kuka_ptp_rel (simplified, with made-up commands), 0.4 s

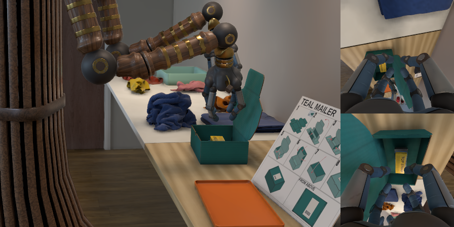R joints 26 14 -46 100 27 -101 -119, 604 -47 960, 2 30 -95, -83 54 15, 58, tips 0 -39 179, 39 0 179, 0 39 179, -39 0 179. L joints 16 6 -15 117 14 -106 -119, 614 196 1029, 26 -21 -94, 56 83 -3, 33, tips 0 26 179, 27 0 178, 0 -27 178, -26 0 179. Torso joints 576. Base. Camera 615 -1854 1323, -10 97 -20, 99 11 3

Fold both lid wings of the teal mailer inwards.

R: PTP_REL {A1 4.23, A2 0.91, A3 2.64, A4 4.65, A5 0.15, A6 -2.13, A7 -4.06}
R: GRIP(32.9)
R: SET_thumb({thumb_x 0.0, thumb_y 6.9, thumb_z -0.8})
R: SET_index({index_x -7.3, index_y 0.0, index_z -1.2})
R: SET_middle({middle_x 0.0, middle_y -7.2, middle_z -1.2})
R: SET_ring({ring_x 7.3, ring_y 0.0, ring_z -1.1})
L: PTP_REL {A1 -2.41, A2 7.72, A3 -0.67, A4 -8.30, A5 2.62, A6 -2.07, A7 5.19}
L: GRIP(19.3)
L: SET_thumb({thumb_x 0.0, thumb_y -6.7, thumb_z -3.4})
L: SET_index({index_x -9.8, index_y 0.0, index_z -4.5})
L: SET_middle({middle_x 0.0, middle_y 9.8, middle_z -4.5})
L: SET_ring({ring_x 9.7, ring_y 0.0, ring_z -4.3})
